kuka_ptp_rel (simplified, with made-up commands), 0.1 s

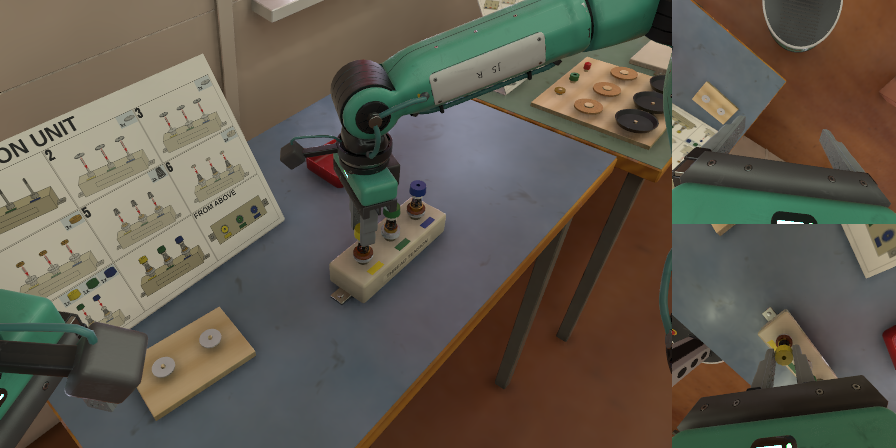R joints -3 109 -5 117 -76 73 -9, 436 -497 108, 1 1 -100, 56 -83 0, 25. L joints 115 12 -88 86 -66 98 -104, 537 -40 306, 0 0 -100, 0 100 0, 110. Torso joints 579. Base. Camera 326 33 636, 20 -70 -69, -97 -24 -3

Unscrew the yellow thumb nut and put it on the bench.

R: PTP_REL {A1 0.69, A2 -1.20, A3 0.15, A4 0.05, A5 -0.70, A6 1.06, A7 -11.66}
R: GRIP(14.1)
